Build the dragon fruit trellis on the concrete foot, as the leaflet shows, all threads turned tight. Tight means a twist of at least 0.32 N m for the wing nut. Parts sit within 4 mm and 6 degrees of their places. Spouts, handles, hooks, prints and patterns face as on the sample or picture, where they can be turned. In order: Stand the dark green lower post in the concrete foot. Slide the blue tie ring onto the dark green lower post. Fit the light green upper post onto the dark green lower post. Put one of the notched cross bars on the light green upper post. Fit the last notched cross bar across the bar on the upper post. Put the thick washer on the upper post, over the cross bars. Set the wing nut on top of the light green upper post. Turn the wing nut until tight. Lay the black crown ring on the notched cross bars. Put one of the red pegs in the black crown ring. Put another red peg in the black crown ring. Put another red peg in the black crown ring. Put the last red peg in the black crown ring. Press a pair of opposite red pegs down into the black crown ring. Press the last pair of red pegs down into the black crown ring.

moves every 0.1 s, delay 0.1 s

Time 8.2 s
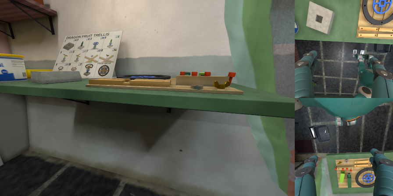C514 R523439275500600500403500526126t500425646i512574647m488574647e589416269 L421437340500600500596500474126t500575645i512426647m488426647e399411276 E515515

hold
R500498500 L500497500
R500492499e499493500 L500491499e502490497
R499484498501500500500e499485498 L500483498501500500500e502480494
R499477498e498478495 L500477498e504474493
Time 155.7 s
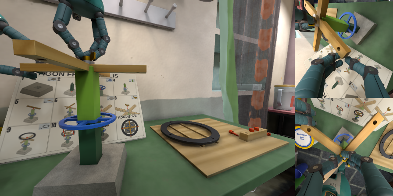C505 R465481315500600499575501566002t500489644i512500644m488515646e538433320 L431490317554575539440566456003t500511645i512490646m488491646e413431222 E460506

R502499501500539501500t500526484
R502499501500539500500
R502499500500539500500m500473486
R501499500499538500500e504491495
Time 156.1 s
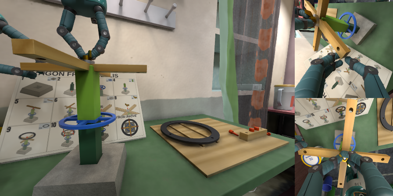C505 R466480315499600500599501514001t500489644i512500643m488515646e540430319 L431489317554575539440566456004t500511645i512489647m488491646e413430222 E460506

R501499500499531500500
R501499500500523500500
R501499500500513500500 Li500502499
Li500503499
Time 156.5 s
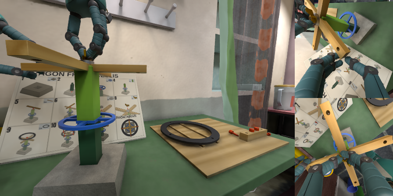C505 R466481315499600499595501469001t500489644i512499643m488515646e541427318 L431489317553575539440566456004t500511645i512488647m488491646e413431222 E460506

R500499501
Li500504499
R500499501500502500500t500526485m500471486
R500499501500505500500 Li500505498
R500499501500509501500
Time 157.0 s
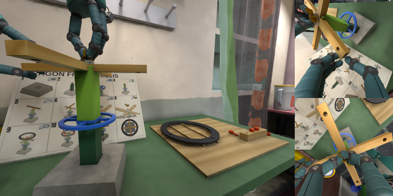C505 R466481315499600499594501465001t500489644i512499643m488515646e541427318 L431489317553575539440566456004t500511645i512488647m488491646e413431222 E460506

R501499501500513501500 Li500505498
R501499501500516500500 Li500505498
R500499500501514500500
R500499500501511500500 Li500506498
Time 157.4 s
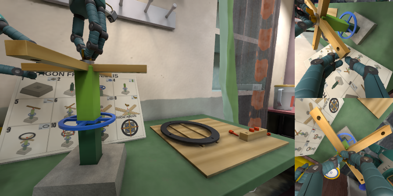C505 R466481314499600499586501450001t500489644i512499643m488516647e542427317 L431489317553575539440566456004t500511645i512489647m488491646e413431222 E460506

R501499501500507500500i500487492m500470485
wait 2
R500499501 Li500506498
Rt500520489i500490494m500477489
R500499501501496500500t500507497i500497498m500492497
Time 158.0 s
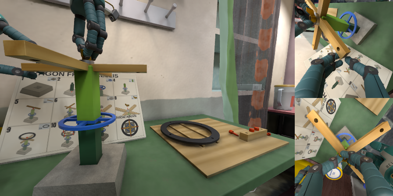C505 R467481314499600499583501445002t500489644i512499643m488516647e542426317 L431489317554575539440566456004t500511645i512489647m488491646e413430222 E460506

R500499502501490500500t500499500i500501500m500501500
R499499501500486500500t500498500i500502500m500502500
R499499501500484500500t500497500i500503500m500503500
R499499500500483500500t500496500i500503500m500504500
